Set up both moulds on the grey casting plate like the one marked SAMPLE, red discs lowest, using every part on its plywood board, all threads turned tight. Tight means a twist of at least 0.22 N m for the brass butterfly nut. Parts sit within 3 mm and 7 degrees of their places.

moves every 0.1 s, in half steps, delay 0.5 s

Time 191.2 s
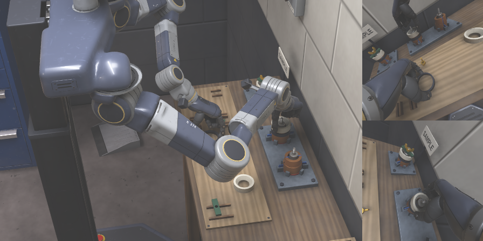C540 R566804610496600501555501583036t515512624i515581625m506545563r490542556l478541551e518752518 L511818614502598481401500488035t515488624i515419625m507456572r490460564l479461557e479746696

Li501518497m500500497r500499497l500499498
hold
Lm500500497l500499498
Lm500499498r500499499l500499499
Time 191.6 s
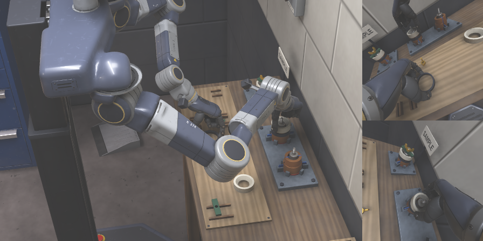C540 R566804610496600501555501583036t515512624i515581625m506545563r490542556l478541551e518752518 L511818614502598481401500488035t515489624i515420626m507456568r490460561l479461555e479746696

hold
hold
Rt501510499i501491499r500501500 Lt501482498i502517497m500499499r499499499l500499499
Rt500499500i500499500r500500499
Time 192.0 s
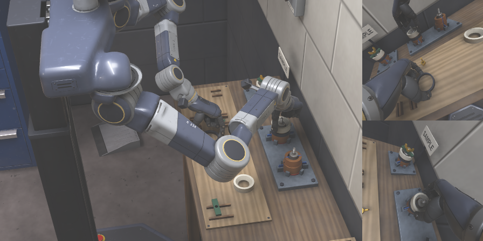C540 R566804610496600501555501583036t515512624i515581625m506545563r490542556l478541551e518752518 L511818614502598481401500488035t515489624i515420625m507456564r490459557l479460552e479746696

Rt500498500i500501500r500499500 Lt501483498i501516498r499499499
Rt500497500i500502500r500499500
Rt500497500i500504500 Lt501484498i501515498
Rt500495500i500506500m500499503r500500502l500499501 Lr500499500
Rt500496500m500499507r500499504l500499503
Rm500498507r500499507l501497504
Rm500499507l501499506
Rm500500505l501500504
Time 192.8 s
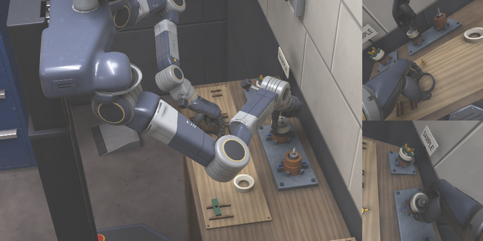C540 R566804610496600501555501583040t515509624i515583625m506545563r490541556l478541551e518752518 L511818614502598481401500488036t515489624i514420625m507454562r489458556l478458551e479746696

Rr500500502l500500502
Rr500500502l500500502
Rm500500501r500500502
Rt500501500r500500502
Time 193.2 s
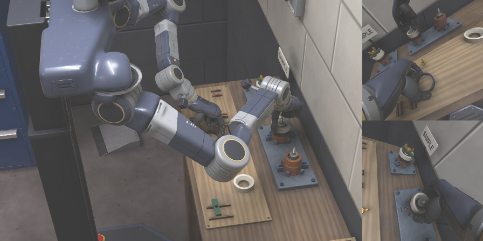C540 R566804610496600501555501583046t515505624i515588625m506543570r490540561l478539554e518752518 L511818614502598481401500488036t515489624i514420625m507454562r490457556l478458551e479746696

R496480498l501500501
R496448498
R485432481500502500500t500508500i500490500e508472476
R462440448500506500500t500512500i500487500
R441462421500510500500t500511500i500487500 L499496499
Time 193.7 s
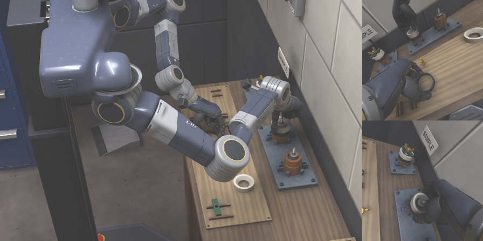C540 R566804610496600501555501583046t515505624i515588625m506543574r490540565l478539559e518752518 L511818614502598481401500488036t515489624i514420625m507454562r490457556l478458551e479746696

R432482408500512500500t500510500i500488500 L499492499
R429496405500512500500t500509500i500495500e434518413 L499474499e507482502
R426500405499514501500t500509500i500495500e426518416 L497444500e511468506
R426500405499518501500t500499500e416520423 L501416499e514458509
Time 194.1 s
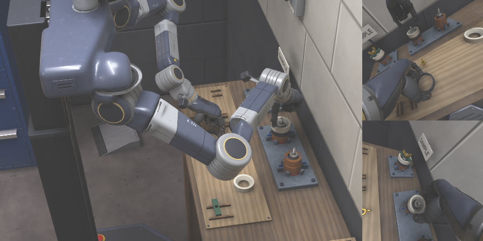C540 R563793607497600501556501583039t515509624i515583625m506543574r490540566l479539559e518749511 L511818614502598481401500489036t515489624i514420625m507454562r490457556l478458551e479746696

R426502405499522501500t501503499i501491499m500500499r500500499l500500499e406522430 L503398497e515450507
R426504405497530500500t500501500i500499500m499500500r500501500l500500501e394520438 L520398486e527450496
R428506406497538500500t500508499i500496499m500500499r500500499l500500499 L545416469e545460474
R430518406497544500500t499501500i499502500m500500501r500500501l500500501 L568444452t500485498e556476458
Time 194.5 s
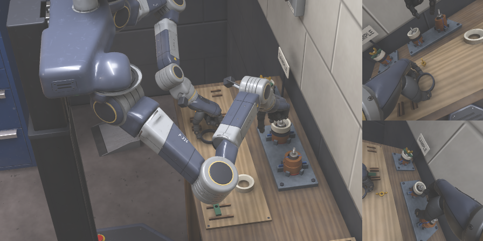C540 R549790587498600502564500577020t515522624i515571625m506543574r490540566l479539559e504753492 L511814614502598481401500488036t515489624i514420625m507454562r490457556l478458551e480742697

R433538409497544500500t500502500i500497500r500499500l500500499 L585472441500498500500e561492442
R439554418497542500500t501506499i501493499m500500498r500500498l500500498e356502479 L594490439e558500436
R443566425497540500500t500499500i500501500m500501500r500501500l501500500e385462471 L595496437e551500435
R448566436497534500500i499504501m500500501r500500501l500500501e423440468 L595498440e547498433
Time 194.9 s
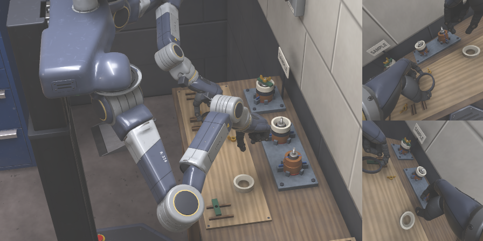C540 R534790566499600502578500563015t515525624i516566625m506543574r490540566l479539559e480758478 L514794612502598481401500488036t515488624i514420625m507455562r490457556l478458551e486732695

R458556449499526501500e454446475 L595500440500498497500e543498432
R473538468500518500500e475466485 L595500440e539498427
R486516485 L595500440e535498423
L591512444499498499500e528504424
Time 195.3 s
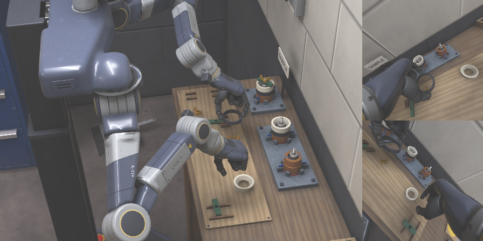C540 R520799547500600501594500535007t515530624i516562624m506543573r490540565l479539558e450756471 L533788599501598482401499488036t514489624i514420625m507455562r490457556l478458551e499731682

L583534448e520516423
L563552462e512526434
L533560482e503530459
L510550499e496526484
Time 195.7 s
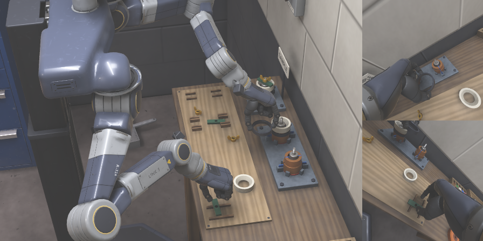C540 R513810538500600500598500518014t515526624i515567626m506543575r490540566l478539559e442748468 L554788586502598482401499487036t514489624i514420625m507455562r490457556l478458551e508730666

L500524506e497514497
L497506506
hold
hold
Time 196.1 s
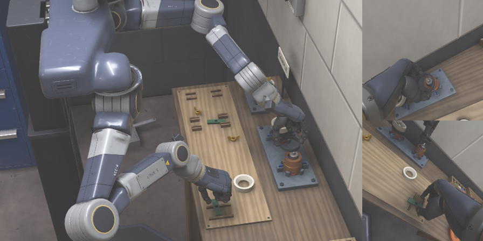C540 R513810537500600500598500518014t515526624i515567626m506543575r490540566l478539559e442748468 L570796575501598481401499486036t514489624i514420625m507454562r490457556l478458551e511735652

R499500501
hold
R498500504 L498498504
hold
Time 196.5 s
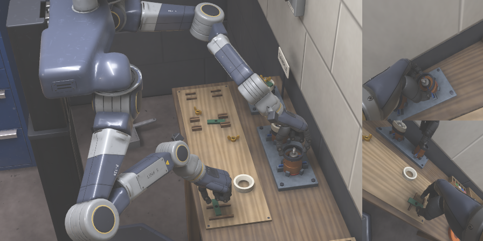C540 R513810538500600500598500518014t515526624i515567626m506543575r490540566l478539559e442748468 L571801575502598481401500486036t514489624i514420625m507455562r490457556l478458551e510737652

R499500501
hold
hold
R497508503e510500499 L499502501499498496500
R496518504e514500500 L499504501499498493500
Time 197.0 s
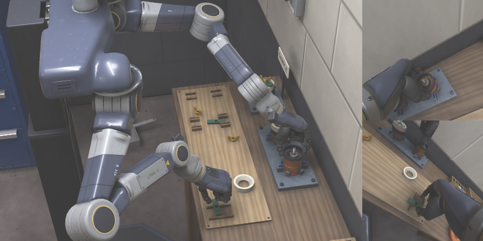C540 R513810538500600500598500518014t515526624i515567626m506543575r490540566l478539559e443749468 L571801575502598481401500486036t514489624i514420625m507455562r490457556l478458551e510737652

R497524503e521494496 L499508501
R497526503e528492495 L499508501
R499522501e524496496 L497512500
R497516500t500503501i500494500e516496499 L499514501
R497508500t500510501e517492498 L497516503
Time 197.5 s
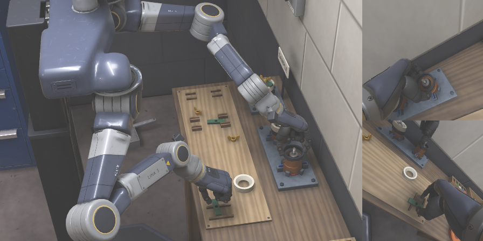C540 R513811538500600500598500518014t515526624i515567626m506543575r490540566l478539559e444749468 L571802575504598481401502485036t514489624i514420625m507454562r490457556l478458551e510737652

Rt500510500i501493499e518490496 L497516503
Rt500506500i501494500 L499514501
Rt501503499i501495499m500500499 L499510501
Rt501508497i501490497m500500498r500501498l501500499 L496506501
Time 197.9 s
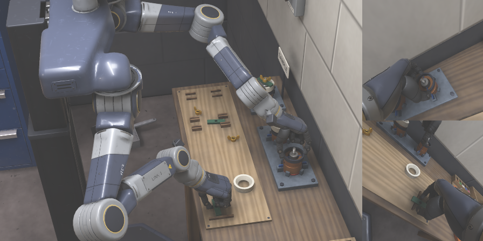C540 R513817538500600500598500518014t515526624i515567626m506543575r490540566l478539559e448747467 L571804575505598481401503485036t514489624i514420625m507455562r490457556l478458551e510739652

Rt501514495i502486495m500500497r500500497l501500497
Rt501515495i502486495m500500497r500500497 L499498501
Rt501516495i502486495m500500497r500500497l501500497
Rt502515495m500500497r500500497l501501497
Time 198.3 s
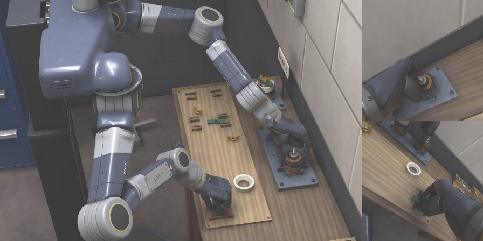C540 R513817538500600500598500518004t515533625i515561626m506543575r490540566l478539559e450746466 L571808575505598481401503485036t514489624i515420625m507454562r490457556l478458551e509740651

Rm500500497r500500497
Rm500500497r500500497l500500498
Rm500500497r500500497l500500498
hold
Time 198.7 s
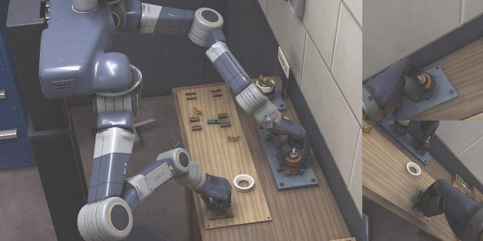C540 R513817538500600500598500518003t515534624i516559626m506543572r490540563l479539557e450746466 L571809575505598481401503485036t514489624i515420625m507455562r490457556l478458551e509740651

Rm500500497r500501498l500501498
R497498503
hold
Rm500501498r499501499l500501499
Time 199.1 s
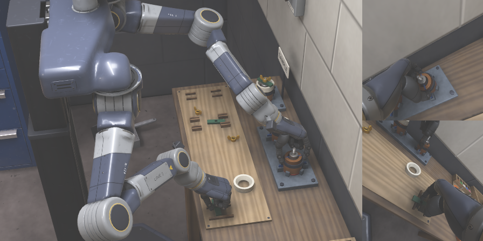C540 R513817538500600500598500518003t515534624i516560626m507544568r490540560l479540554e450746466 L571809575505598481401503485036t514489624i515420625m507455562r490457556l478458551e509740651

hold
hold
Ri503485495r500502499 Lt500492500i501508500
Lt501500500i500501500
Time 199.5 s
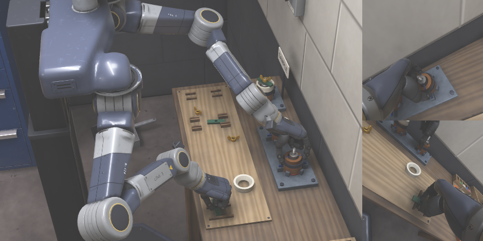C540 R513817538500600500598500518003t515534624i516560626m507544564r490541557l478541551e450746466 L571809575505598481401503485036t514489624i515420625m507455562r490457556l478458551e509740651

Lt500502500i500499500
Lt500503500i500497500
R497498503 Lt500503500i500496500
Lt500505500i500493500m500501503r500501502l500501501
Lt500503500i500495500m500502507r500500504l501503503
Lt501502500m500502507r500501504l500501504
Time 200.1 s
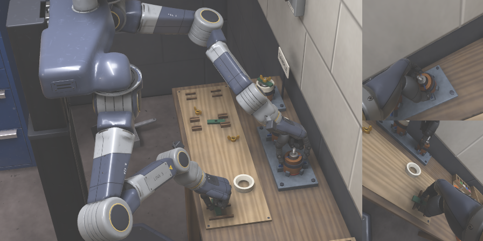C540 R513817538500600500598500518003t515534624i517560626m507545563r490543556l478541551e450746466 L571809575505598481401503485039t514490624i514419625m507455562r490457556l478458551e509740651

Lm500501507r501503504l501501503
Lm500500505r500502504l501500506
Lr500501504
Lt500499500m500500502r500499503
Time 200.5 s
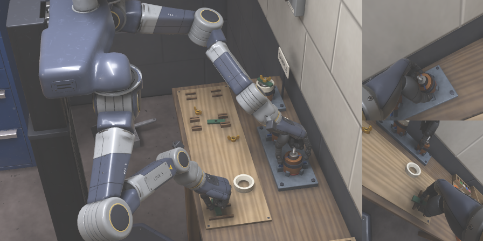C540 R513817538500600500598500518003t515534624i517560626m507545563r490543556l478541551e450746466 L571809575505598481401503485046t514495624i514412626m507456566r490458558l478460552e509740651

L496482504r500500502
L491452508r500500502
L471444530501494501500t500491500i501507500e502472534
Rt503514495 L437468562504488502500t500487500i501511500e491480561
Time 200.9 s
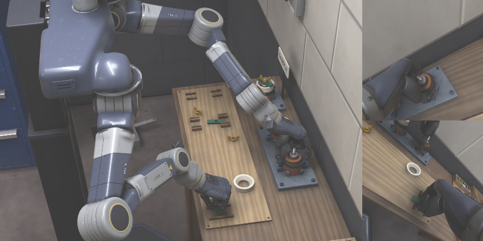C540 R513817538500600500598500518003t515534624i517560626m507545563r490543556l478541551e450746466 L571809575505598481401503485046t515495624i514412626m507457573r490460563l479461558e509740651

L417490584507484502500t500488500i501511500e480496574
L413496591507482502500t500490500i500512500e473504573
R499496501 L411500590507482504500t500491500i500512500e470502570
R499494501e517490495 L411502590507482504500t500492500i500512500e464500567
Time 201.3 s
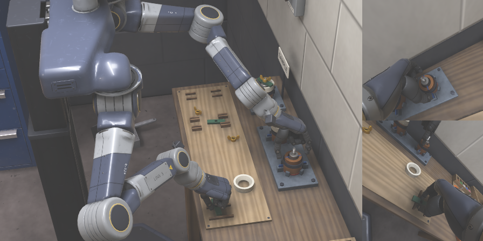C540 R513817538500600500598500518003t515534624i517560626m507545563r490543556l478541551e450746466 L569801578506598481401502484043t515493624i515413626m507457574r490460566l479460559e509737655

R504476510e545482493 L410502591507482504500t500491500i500506500e460500565
R518448527e567488498 L410502591507482504500t500492500i500506500e456500564
R533428546500502500500e577516512 L411502590507482504500t500498500i500505499r500500499e452500562
R544416561e593540531 L411502590507482504500t500499500i500503500r500501500e450498561
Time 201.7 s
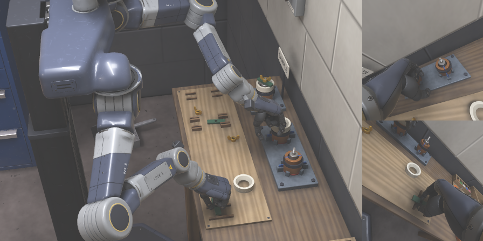C540 R513817538500600500598500518003t516534624i517560626m507545563r490543556l478541551e450746466 L551799596507599487404503471021t515479624i515429626m507457574r490459566l479460559e504737671

R552418575e616550550 L411508590507482507500t500498499i500504499e446496559
R559430582e634544572 L413516591507482507500t500492498i501508498m500500498r500500498l500500499e438492556
R564448591499502499500e638534587 L413524588507482504500t500499500i500501500m499500500r500499500l500501500e433494555
R568468598e627522600 L414532587507482504500t500496499i500504499m500500499r500499499l500500499e432494551
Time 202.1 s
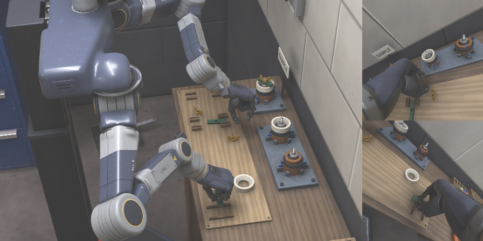C540 R517807543500600500599500517003t516534624i517560626m507545563r490543556l478541551e462744466 L532799616506599492409502459007t515470624i516438626m507457574r490459566l479460559e494737686

R571486601500502500500e610510602 L423534576506484506500t500502501i499495501m500500501r500500501l500500501e437492544
R572494602e593500602 L437530562504488504500e448490533
R574498601e579490598 L458520540503492503500
R575498600e567484599 L480508516
